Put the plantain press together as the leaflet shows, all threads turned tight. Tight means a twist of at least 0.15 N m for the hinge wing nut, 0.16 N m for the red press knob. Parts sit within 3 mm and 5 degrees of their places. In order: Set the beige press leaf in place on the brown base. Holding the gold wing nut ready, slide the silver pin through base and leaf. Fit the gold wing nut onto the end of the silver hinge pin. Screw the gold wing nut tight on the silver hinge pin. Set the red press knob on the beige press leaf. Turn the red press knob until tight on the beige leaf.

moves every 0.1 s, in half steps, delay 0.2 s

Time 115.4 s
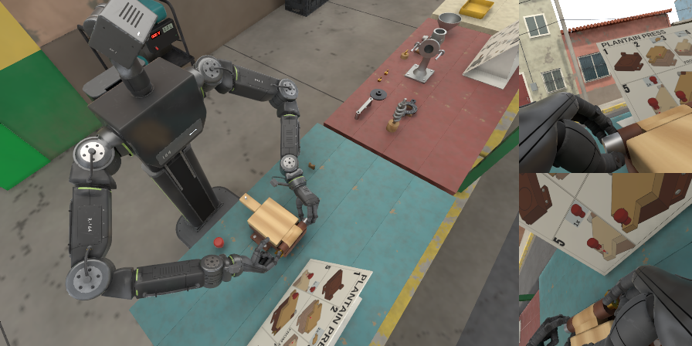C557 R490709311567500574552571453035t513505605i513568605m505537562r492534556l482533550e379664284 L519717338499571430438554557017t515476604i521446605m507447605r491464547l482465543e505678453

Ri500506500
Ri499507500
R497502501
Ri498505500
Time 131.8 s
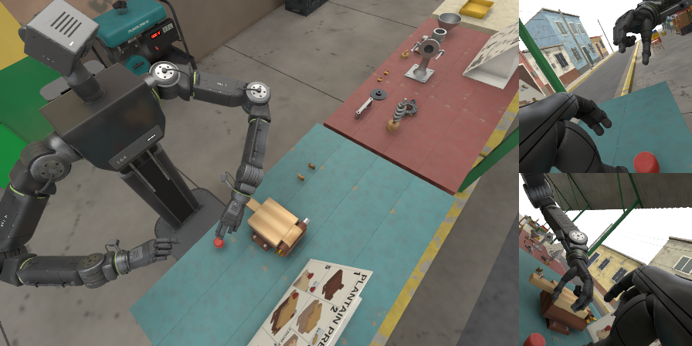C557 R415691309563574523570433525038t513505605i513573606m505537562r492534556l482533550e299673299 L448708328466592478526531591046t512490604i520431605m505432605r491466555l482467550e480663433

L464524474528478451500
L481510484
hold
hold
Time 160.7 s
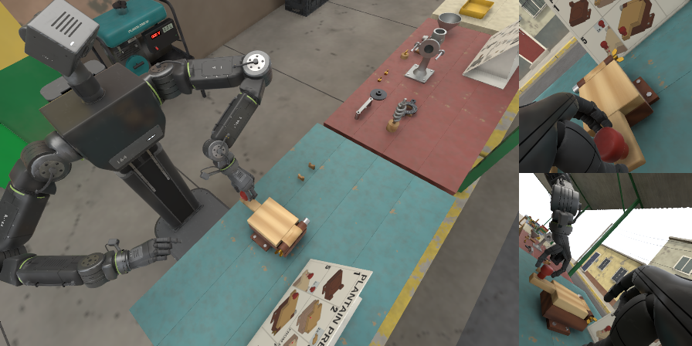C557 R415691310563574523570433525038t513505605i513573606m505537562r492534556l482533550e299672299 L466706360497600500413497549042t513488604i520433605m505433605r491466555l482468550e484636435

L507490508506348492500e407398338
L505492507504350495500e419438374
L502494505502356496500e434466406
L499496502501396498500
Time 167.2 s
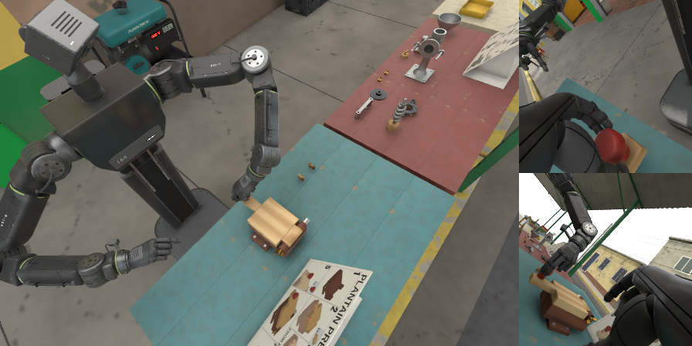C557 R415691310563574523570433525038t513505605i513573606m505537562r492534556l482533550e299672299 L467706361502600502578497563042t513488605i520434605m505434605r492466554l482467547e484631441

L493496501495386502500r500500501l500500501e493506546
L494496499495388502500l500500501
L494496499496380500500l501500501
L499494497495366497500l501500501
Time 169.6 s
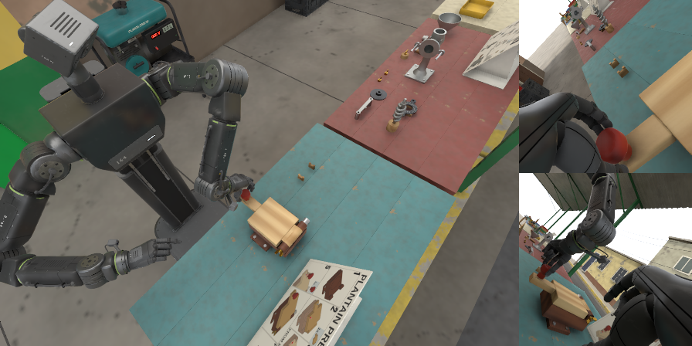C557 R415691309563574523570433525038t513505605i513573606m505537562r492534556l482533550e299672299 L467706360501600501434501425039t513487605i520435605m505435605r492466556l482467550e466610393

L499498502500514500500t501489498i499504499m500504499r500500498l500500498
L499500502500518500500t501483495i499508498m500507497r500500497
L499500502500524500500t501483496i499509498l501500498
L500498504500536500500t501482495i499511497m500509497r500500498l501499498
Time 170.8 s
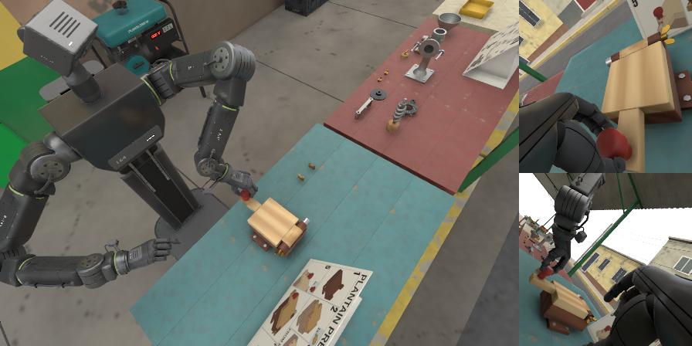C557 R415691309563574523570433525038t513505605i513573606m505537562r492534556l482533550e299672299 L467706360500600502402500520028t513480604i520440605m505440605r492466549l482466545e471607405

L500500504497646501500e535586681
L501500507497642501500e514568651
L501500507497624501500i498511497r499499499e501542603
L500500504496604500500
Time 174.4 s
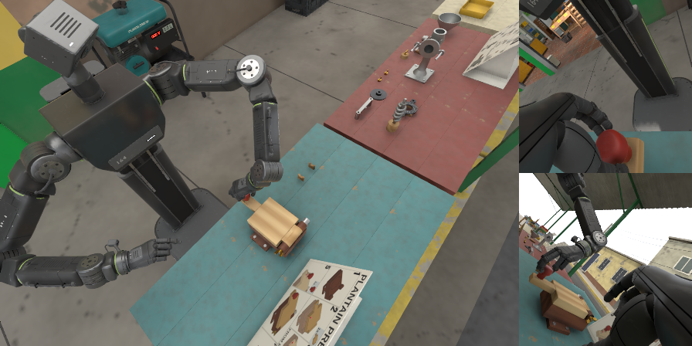C557 R415691309563574523570433525038t513505605i513573606m505537562r492534556l482533550e299672299 L467707360502600501600498503041t513488604i520435605m505434605r491465550l482467546e482629420

L499496502497358501500l500500501e494492599
L499496502496364500500l500500501e490478575
L497496501496374500500r500500501l501500501e490470553
L494496499495386502500l501500501e492486539
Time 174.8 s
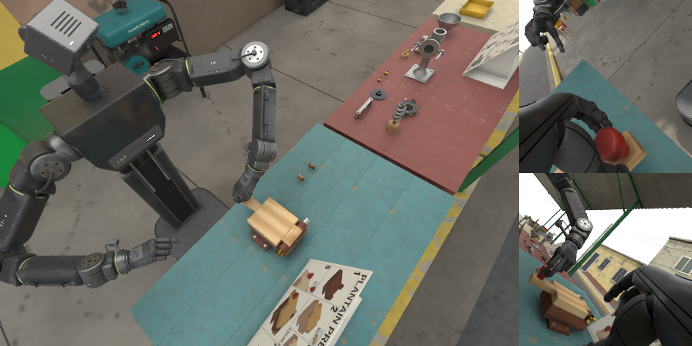C557 R415691310563574523570433525038t513505605i513573606m505537562r492534556l482533550e299672299 L467707361502600503568497573042t513488604i520434605m505434605r492466555l482467547e484631440

L489494499495396502500l500500501e495526538
L491496500496392500500l500500501e499554530
L498496499496376498500l500500501
L504494497495362496500
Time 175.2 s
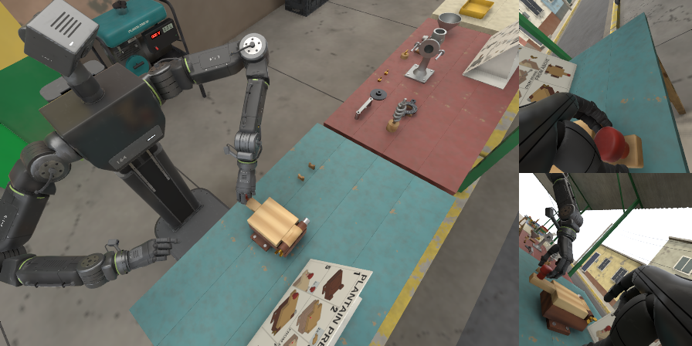C557 R415691309563574523570433525038t513505605i513573606m505537562r492534556l482533550e299672299 L466707361500600504506496600043t513488604i520433605m505434605r492466555l482467549e482631449

L504494495494352495500e512538435
L500494496494350495500l500500501e514514393
L495498496495352497500e502442339
L495498497497352496500e476374293
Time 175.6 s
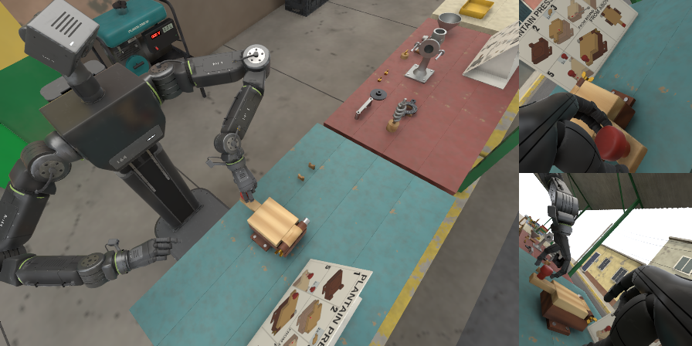C557 R415691310563574523570433525038t513505605i513573606m505537562r492534556l482533550e299672299 L467707361499600503444497583043t513489604i520433605m505433605r492466555l482467549e483638447

L502496501501352494500e446342281
L508494506504350491500e424360299
L510492507506348492500e417400336
L505492507505350494500e416428366
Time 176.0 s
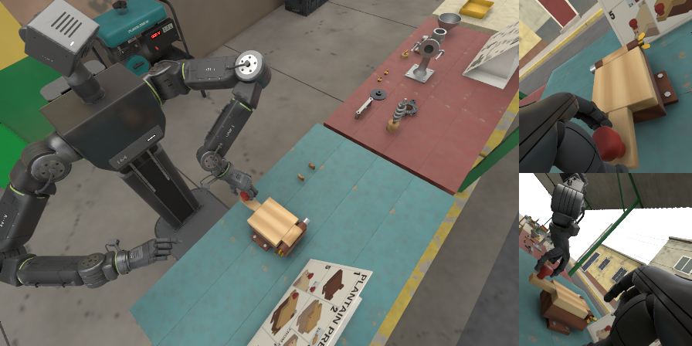C557 R415691309563574523570433525038t513505605i513573606m505537562r492534556l482533550e299672299 L466707360498600499400498508043t513489604i520433605m505433605r492466555l482467550e479620413

L502494505502352496500e425456393
L499494502502382496500
L497494501501426498500
L497496501
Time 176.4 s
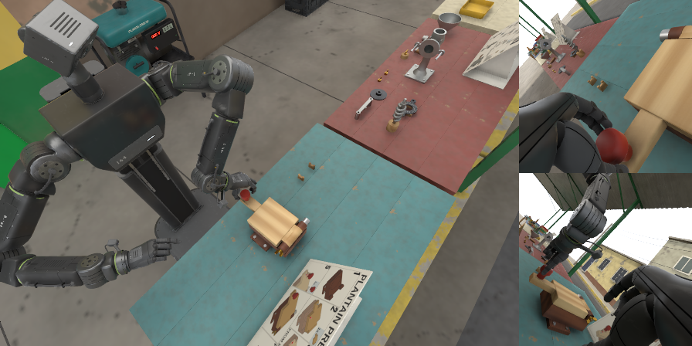C557 R415691309563574523570433525038t513505605i513573606m505537562r492534556l482533550e299672299 L467707361500600500419500441043t513489604i520433605m505433605r492466555l482467550e470611397

hold
hold
hold
Lt500496500i500503500m500503500
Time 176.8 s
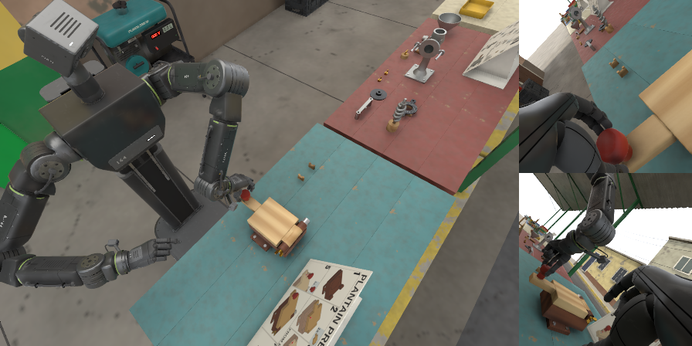C557 R415691309563574523570433525038t513505605i513573606m505537562r492534556l482533550e299672299 L467706360501600500434501425043t513489604i520433605m505433605r492466555l482467550e466611393

L501500503500504500500t500490500i500509500m500509500
L501500503500508500500t500488500i500511500m500512500
L501498503500510500500t500498500i500501500m500501500
L501498503500514500500t501490497i500503499m500502498r500500499l501500499
L499500502500516500500t502478493i499508497m500507496r500500497l501500498
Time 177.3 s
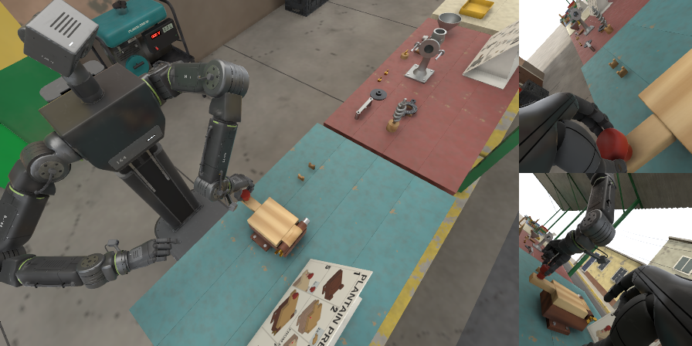C557 R415691309563574523570433525038t513505605i513573606m505537562r492534556l482533550e299672299 L467706360501600501433501426030t513482605i520439605m505440605r492466555l482467550e466611393

L499500502500524500500t502472490i499513497m500512496
L501498503500536500500t502475491l500500498e497486505
L500498504499566502500t502474491i498516497m499514496r500500498l500500498
L500500504499596502500i498516496r500500498e497468521
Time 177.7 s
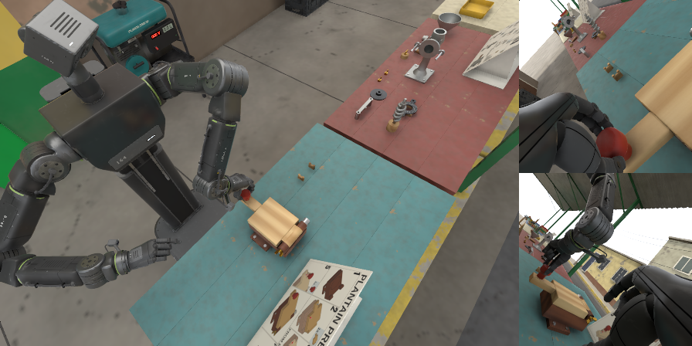C557 R415691309563574523570433525038t513505605i513573606m505537562r492534556l482533550e299672299 L467706360501600501427501432028t514479604i520439605m505440604r492466553l482467548e466610393

L500500504499620502500r500500498l501500498
L498500504501630503500t501473490r500500498e537494571
L496500503502634501500e571530614
L496500503501636503500r500500498l500500498e589566652
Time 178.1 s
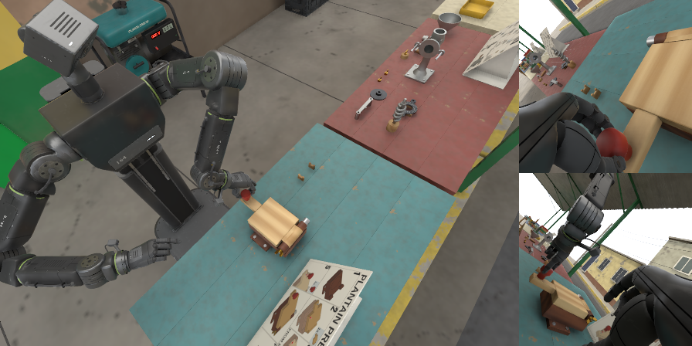C557 R415691309563574523570433525038t513505605i513573606m505537562r492534556l482533550e299672299 L467706360501600500403501478027t514480604i520440605m504441605r492467551l482467546e467605399

L498500504499636502500e585586679
L500500504497636501500e566594690
L500500504497636501500e542596685
L500500504497636501500r500499499l500499499e521580663
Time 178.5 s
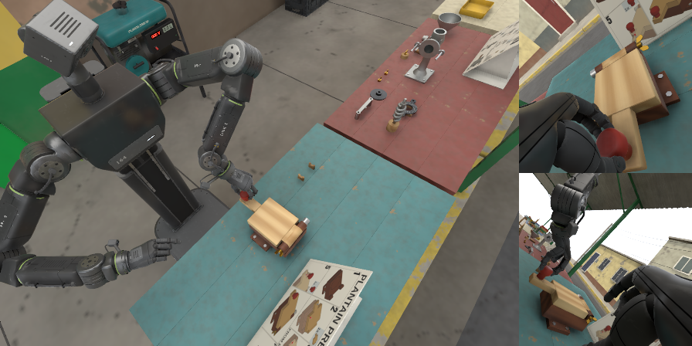C557 R415691309563574523570433525038t513505605i513573606m505537562r492534556l482533550e299672299 L467706360499600502409499541027t513480604i520440605m504441605r492467549l482467544e477612416

L501500507497634501500e504562629
L501500507497628501500e497528581
L500498504496594500500
L501498503495554502500
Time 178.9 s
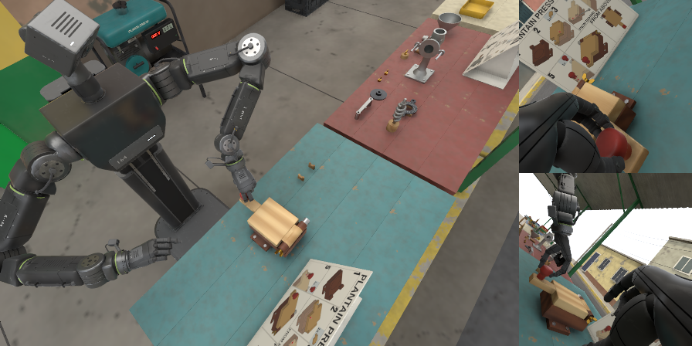C557 R415691309563574523570433525038t513505605i513573606m505537562r492534556l482533550e299672299 L467706360501600503469497595027t513479604i520440605m504440605r492466548l482466543e483626445

Lm501514495r500499499l500499500
L499498502499506502500
hold
hold
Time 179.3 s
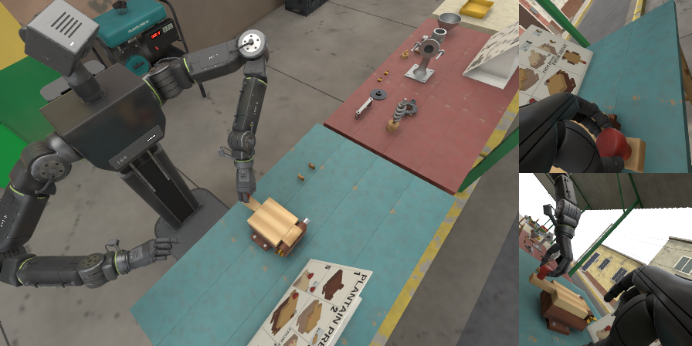C557 R415691309563574523570433525038t513505605i513573606m505537562r492534556l482533550e299672299 L467706360501600500501500600027t512479604i520440605m504440605r492466548l482466543e482625447

Lr499499500
L497500501500512500500e501496494
L498500504502536501500e500490487
L499500502502556501500e502498487
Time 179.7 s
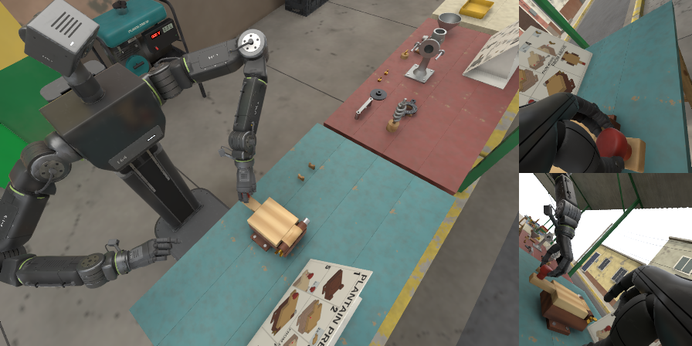C557 R415691309563574523570433525038t513505605i513573606m505537562r492534556l482533550e299672299 L467706360500600500502500600027t512479604i520440605m504440605r492465547l482465543e482625447

L497500501500550500500
L497498501498532499500
hold
hold
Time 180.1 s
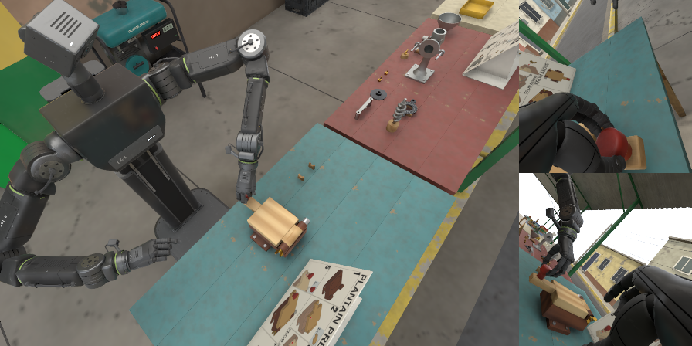C557 R415691309563574523570433525038t513505605i513573606m505537562r492534556l482533550e299672299 L467706360501600501527499596027t514480604i520440605m504441605r491464547l482465543e482625446

hold
hold
hold
L496500503502532501500t498473490e505536504
L496500503502558501500
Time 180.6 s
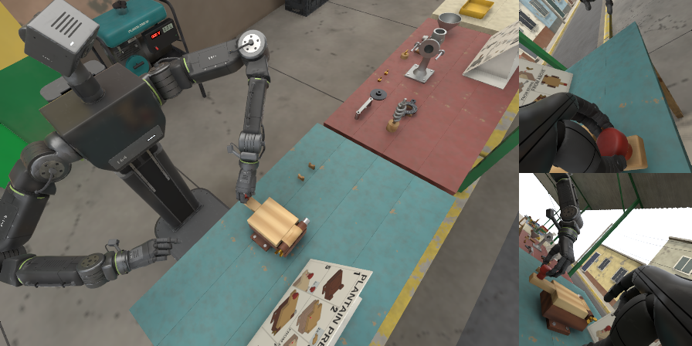C557 R415691309563574523570433525038t513505605i513573606m505537562r492534556l482533550e299672299 L467706360501600500529499596027t515480604i520440605m504441605r491464547l482465543e482625446

L496500503500558500500
L496498503499540502500
hold
hold
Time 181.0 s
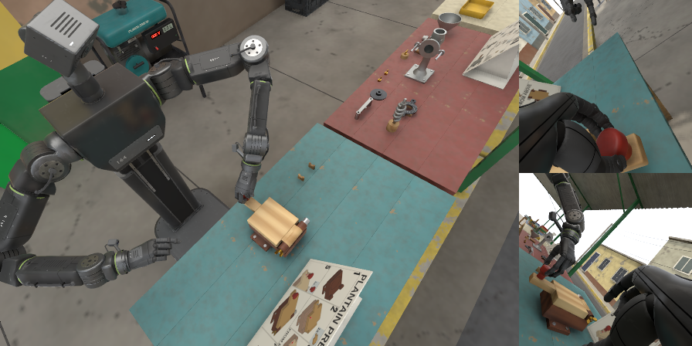C557 R415691309563574523570433525038t513505605i513573606m505537562r492534556l482533550e299672299 L467706360501600501548498588027t515480604i520440605m504441604r491464547l482465543e483630446

Lt496473490i498516495m501512496
hold
hold
L496500503500534500500t495473490
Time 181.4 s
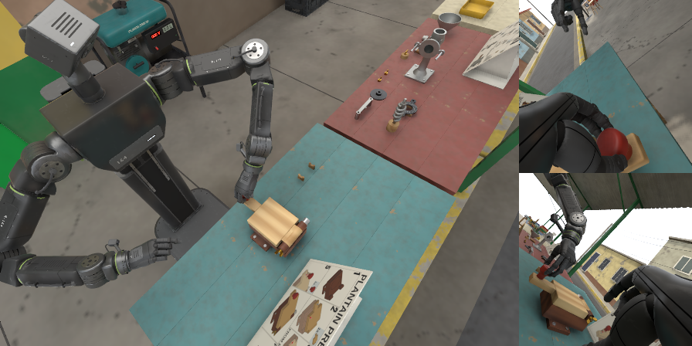C557 R415691309563574523570433525038t513505605i513573606m505537562r492534556l482533550e299672299 L467706360500600501554499584026t516480604i519440605m504441605r491464547l482465543e483632446

L496500503500562500500
L496500503500562500500
Lt494473490
hold
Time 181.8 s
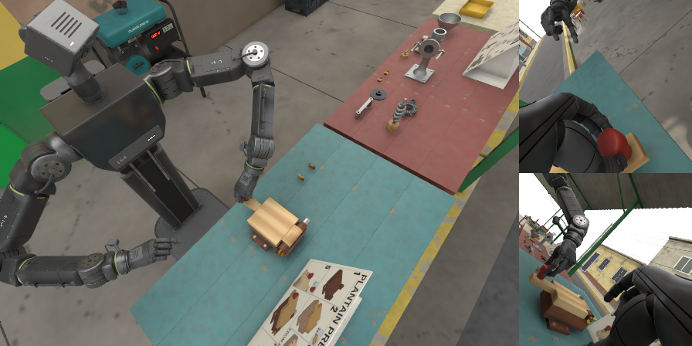C557 R415691309563574523570433525038t513505605i513573606m505537562r492534556l482533550e299672299 L467706360500600501571499570027t516480604i518440605m504442605r491464547l482465543e484635443

Lt492473490i500515496m501511496
hold
Lt491473490
Lt495486496i499507498m501506498
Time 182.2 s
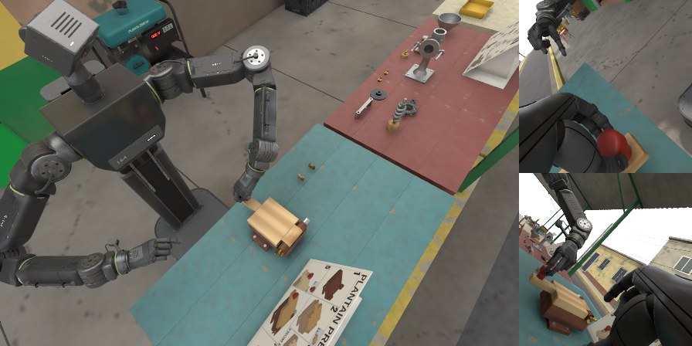C557 R415691309563574523570433525038t513505605i513573606m505537562r492534556l482533550e299672299 L467706360500600500576499565026t517480604i519441605m504442605r491464547l482465543e484636442

Lt501500500i499499500m500501500
Lt501501500i499498500m499500500
L499500502500502500500t501501500i500497500m499499500
Lt500501500i500497500m500498500
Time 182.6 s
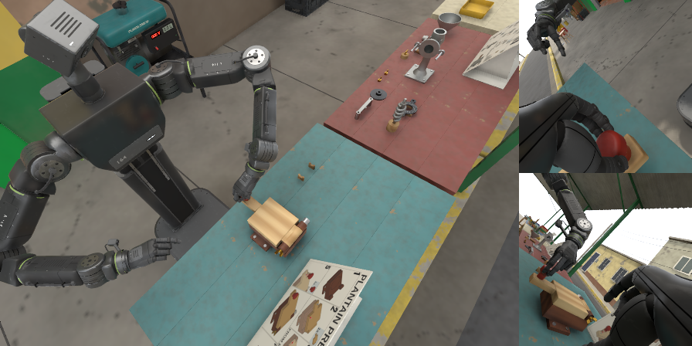C557 R415691309563574523570433525038t513505605i513573606m505537562r492534556l482533550e299672299 L467706360500600501576499565029t517482605i519440605m504440605r491464547l482465543e484636442

Lt500502500i500497500m500497500
Lt498508500i500493501m501492500r500500501l500501502
Lt497507500i501494501r500502505l500501503
Lt496504500i501497500m501496500r500501504l501502504
Ll500500503
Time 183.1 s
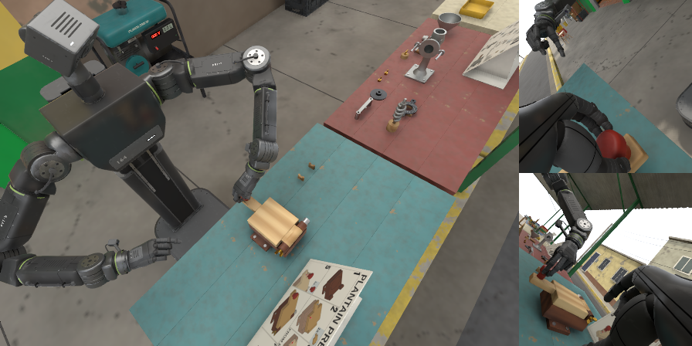C557 R415691309563574523570433525038t513505605i513573606m505537562r492534556l482533550e299672299 L467706360500600501576499564036t517485605i519436605m504436605r491464548l482465544e484636442

L499488502r500500502l500500501
L499466502l500500501
L501444507497496501500r500500502l500500501e497474516
L504428515490488502500
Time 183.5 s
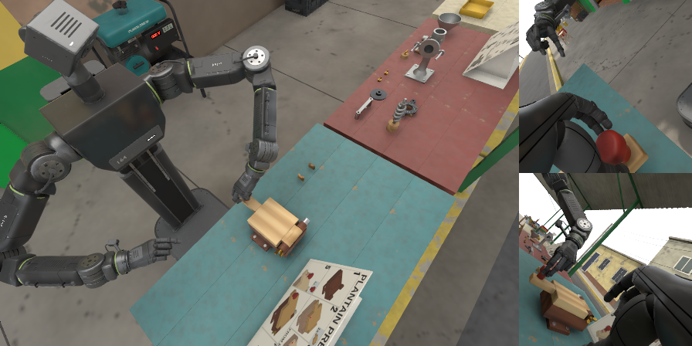C557 R415691309563574523570433525038t513505605i513573606m505537562r492534556l482533550e299672299 L467706360500600501577499564044t513489605i520433605m505432605r491465552l481466547e484636442

L509424531482474505500r500500502l500500501
L514428549472460507500
L519434562466450510500l501500501
L520438569461444512500
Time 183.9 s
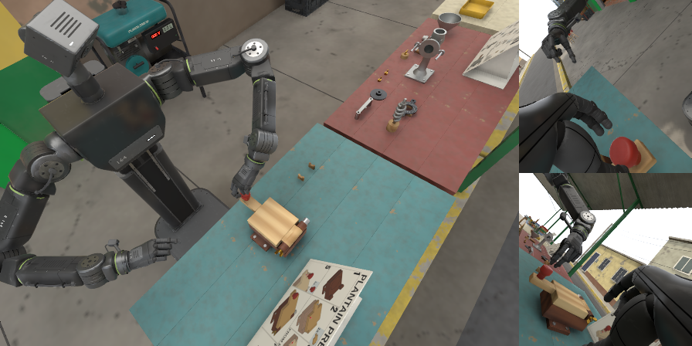C557 R415691309563574523570433525038t513505605i513573606m505537562r492534556l482533550e299672299 L467697362500600497573502568044t513489605i520433605m505432605r491466554l481466548e483632448

L521440572460442514500l501500501
L520440574458440513500
L515450561466450510500l500501500
L509468540477466507500l500501500
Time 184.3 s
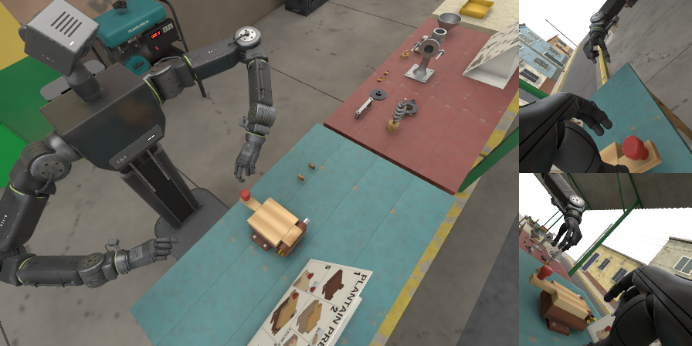C557 R415691310563574523570433525038t513505605i513573606m505537562r492534556l482533550e299672299 L471686371498597477550521584044t513489605i520433605m505432605r491466555l482466549e475635471

L504484520489484504500
hold
hold
hold
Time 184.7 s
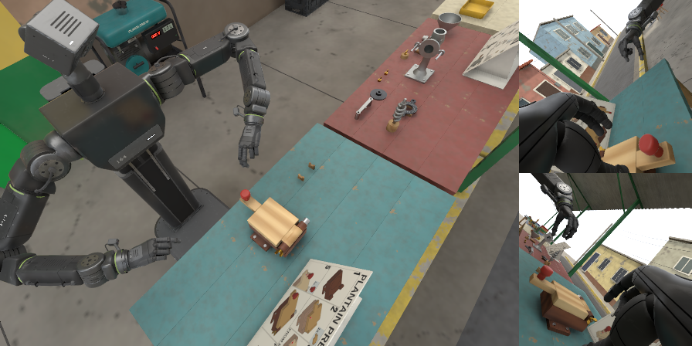C557 R415691310563574523570433525038t513505605i513573606m505537562r492534556l482533550e299672299 L473680379500592462529536588044t513489605i520433605m505432605r491466555l482467550e464639486

hold
hold
L496500500
hold
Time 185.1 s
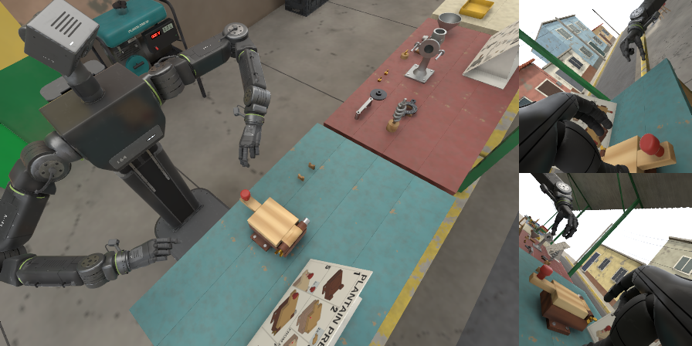C557 R415691310563574523570433525038t513505605i513573606m505537562r492534556l482533550e299672299 L473680379500592462529536589044t513489605i520433605m505432605r491466555l482467550e464639486

hold
hold
hold
hold
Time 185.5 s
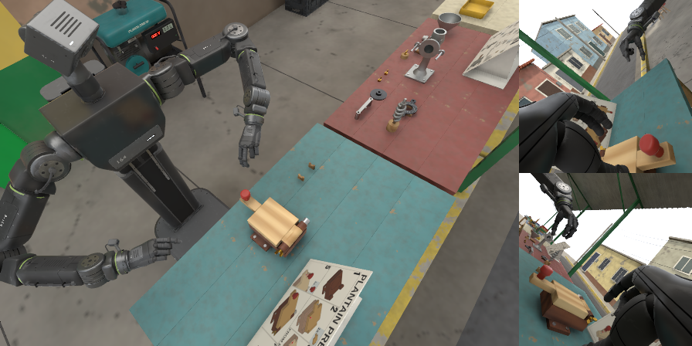C557 R415691309563574523570433525038t513505605i513573606m505537562r492534556l482533550e299672299 L473680378500592462529536589044t513489605i520433605m505432605r491466555l482467550e464639486

hold
hold
hold
hold
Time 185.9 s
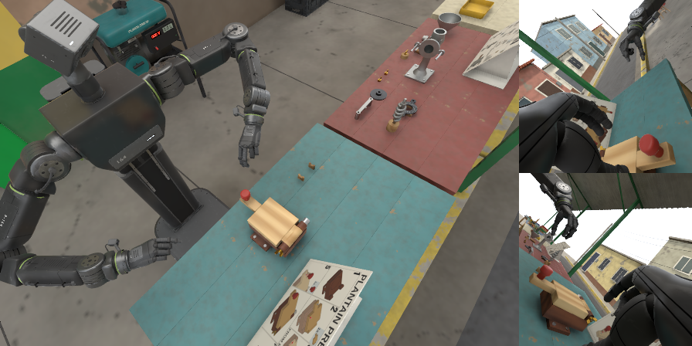C557 R415691310563574523570433525038t513505605i513573606m505537562r492534556l482533550e299672299 L473680378500592462529536589044t513489605i520433605m505432605r491466555l482467550e464639486

hold
hold
hold
hold
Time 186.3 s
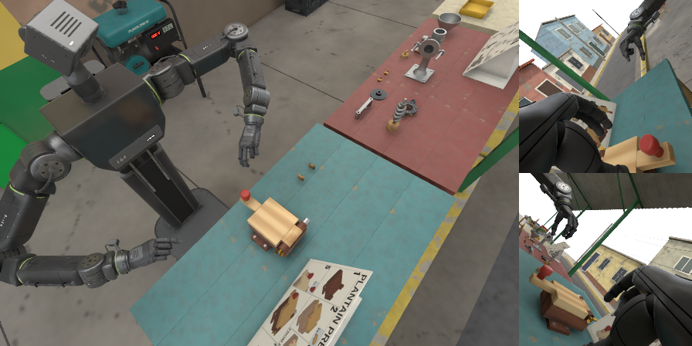C557 R415691310563574523570433525038t513505605i513573606m505537562r492534556l482533550e299672299 L473680378500592462529536589044t513489605i520433605m505432605r491466555l482467550e464639486

done
